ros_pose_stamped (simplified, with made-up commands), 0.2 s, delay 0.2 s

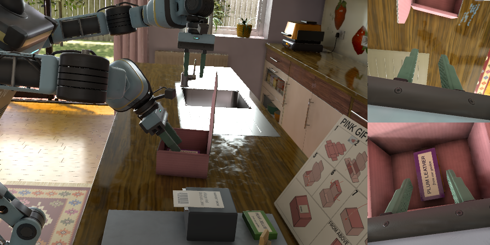R 598 -80 844, 65 -5 -76, -8 -100 0, 59. L 648 98 1015, -2 -17 -99, -99 12 0, 36. Base. Camera 542 -1144 1270, 6 95 -32, 100 -5 7
right_pose: {position: {x: 0.5977, y: -0.0804, z: 0.8438}, orientation: {x: 0.938, y: -0.040, z: 0.345, w: 0.013}}
right_gripper: {position: 0.0593}
left_pose: {position: {x: 0.6477, y: 0.0983, z: 1.0147}, orientation: {x: 0.661, y: -0.745, z: 0.057, w: 0.065}}
left_gripper: {position: 0.0363}
base: {forward: 0.0000, left: 0.0000, turn_left: 0.000}

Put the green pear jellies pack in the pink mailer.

right_pose: {position: {x: 0.5604, y: -0.0772, z: 0.8892}, orientation: {x: 0.944, y: -0.002, z: 0.328, w: 0.017}}
right_gripper: {position: 0.0623}
left_pose: {position: {x: 0.6476, y: 0.1076, z: 1.0154}, orientation: {x: 0.660, y: -0.746, z: 0.057, w: 0.066}}
base: {forward: -0.0001, left: 0.0001, turn_left: 0.000}
